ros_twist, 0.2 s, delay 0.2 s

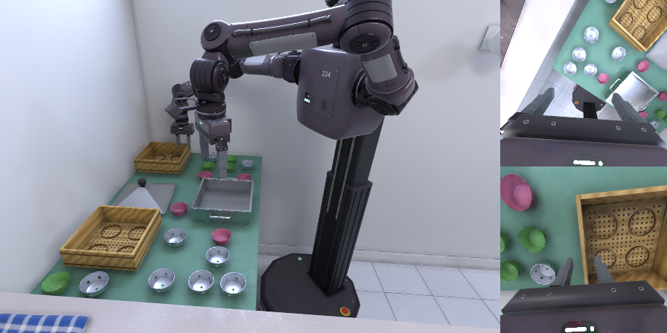R 451 -615 113, 0 0 -100, 86 -50 0, 40. L 560 135 396, 0 0 -100, 0 -100 0, 110. Base. Camera 764 715 715, -41 -78 -47, -89 46 3

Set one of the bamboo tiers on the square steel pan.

right_twist: {linear: {x: 0.005, y: 0.000, z: -0.136}, angular: {x: -0.02, y: -0.04, z: 0.00}}
right_gripper: {position: 0.040}
left_twist: {linear: {x: -0.002, y: 0.001, z: 0.001}, angular: {x: 0.00, y: 0.00, z: 0.00}}
left_gripper: {position: 0.110}
cmd_vel: {linear: {x: 0.000, y: 0.000}, angular: {z: 0.00}}
